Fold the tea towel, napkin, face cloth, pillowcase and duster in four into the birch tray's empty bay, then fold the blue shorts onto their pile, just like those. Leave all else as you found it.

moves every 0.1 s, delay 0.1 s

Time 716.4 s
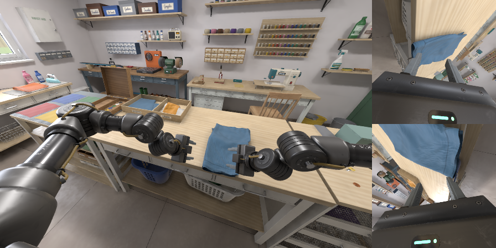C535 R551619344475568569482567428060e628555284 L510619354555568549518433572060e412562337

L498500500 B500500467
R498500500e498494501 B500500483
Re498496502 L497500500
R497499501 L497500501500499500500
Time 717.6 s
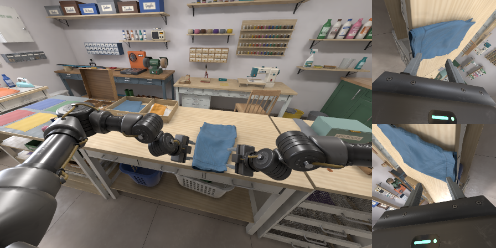C535 R551620344475568569482567428060e628554284 L510620354554568550518433572060e412562337

hold
hold
hold
R498508510501500500500 L505508508501500500500
R497517520 L511516516
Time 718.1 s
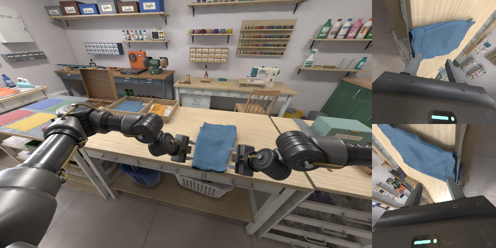C535 R551620344475568569482567428060e628554284 L510620354554568550518433572060e412562337

R497523526501500500500 L515522521501499499500
R497522526502499499500 L515522522502499499500
R497521525 L514522520
R496521524502499500500 L514521519503500500500
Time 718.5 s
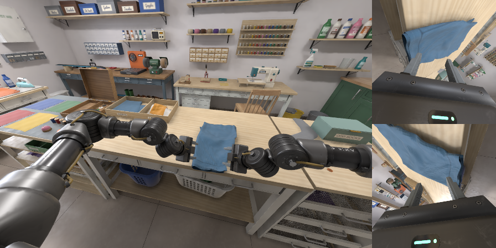C535 R550627353475567570483568429060e626562286 L515627361554567551517432571060e415570337

R496521525502500500500e490518507 L514520520
R497521523502500500500e490517506 L513521519502499499500
R498517516502500500500e493513504 L509517513
R499515505 L503514505
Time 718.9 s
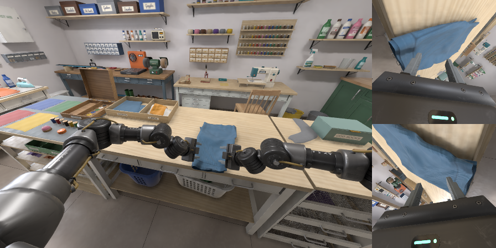C535 R549636363475565572483570431060e622570289 L521636369554565553517430569060e419578337

R500511500 L500511500
R500510498 L499511498
R500511499 L499512499e499504499
R500512500 L500512500e501504499
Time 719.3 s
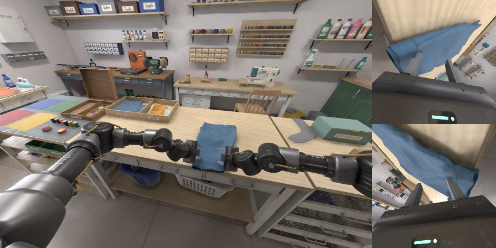C535 R548641364475564572484571431060e622575289 L521641371554565554516430569060e420582337

R500512501 L501511501
R500511499 L500511499
R499507497 L500507498
R499503495 L499503496
